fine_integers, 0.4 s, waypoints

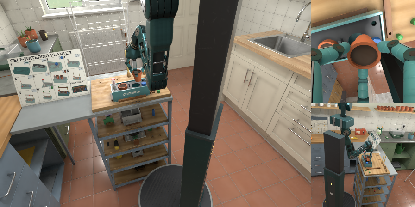R 343 -221 176, -1 -1 -100, -100 4 1, 52, tips 0 -33 152, 31 18 152, -29 17 152. Base. Camera -188 588 661, 36 -71 -61, -90 -43 -4
34347,-22073,17552,21683,-22537,-30,5177,0,-3316,15178,3104,1792,15194,-2906,1678,15201,0,0,0

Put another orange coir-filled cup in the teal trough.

35047,-20391,15797,21468,-22907,35,3688,0,-2107,14771,1441,771,14568,-1196,680,14523,-21,1,-3
